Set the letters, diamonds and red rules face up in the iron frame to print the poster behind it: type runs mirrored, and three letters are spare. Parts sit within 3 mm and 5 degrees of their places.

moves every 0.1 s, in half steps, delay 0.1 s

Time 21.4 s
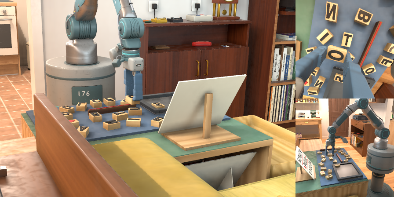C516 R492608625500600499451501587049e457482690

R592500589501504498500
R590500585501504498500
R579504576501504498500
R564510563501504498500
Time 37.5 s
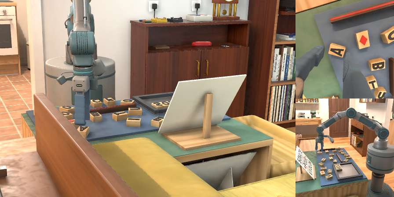C516 R452616580500600500508500600056e438507663

R501498503
hold
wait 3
R502498504
hold
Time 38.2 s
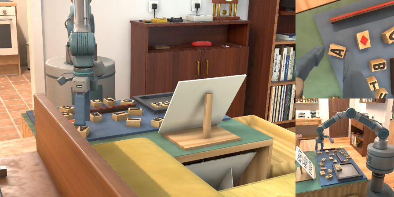C516 R452616580500600499508501600056e439507663

R503498502
hold
hold
hold
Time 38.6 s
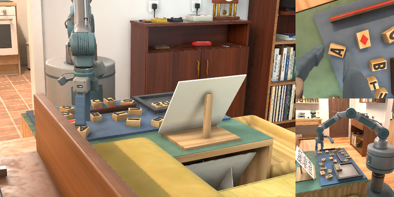C516 R453617580500600499508501600056e439507663

R501508503
R499520504
R499530502
R498530499
R501522498
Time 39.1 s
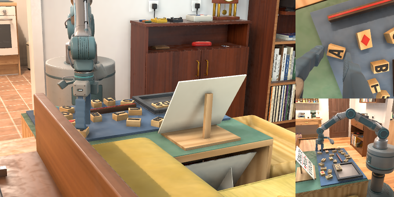C516 R453621580500600499508501600056e439510662

R502514501
hold
hold
hold
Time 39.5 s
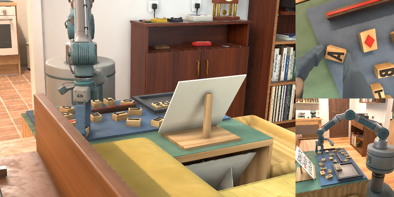C516 R453624580500600499508501600056e439511661

R499496502498500499485
hold
hold
R501498503
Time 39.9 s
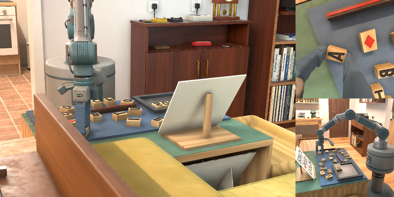C516 R453624580501600499508501600049e439511661

R501494503
R501474503
R502450504
R511432512499498502500
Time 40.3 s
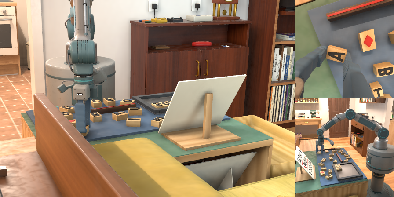C516 R453621580501600499508501600049e439510662

R526430526501496503500
R551446550502492501500
R574464573500486500500
R595482593500482500500
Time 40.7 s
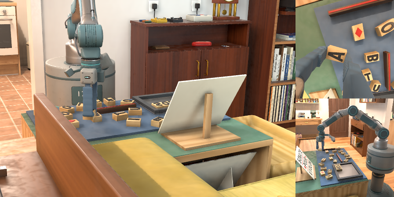C516 R460610587500600499504501600049e441501668

R605490602500480500500
R607496606503480499500
R607496606503480499500
R607496606503480499500
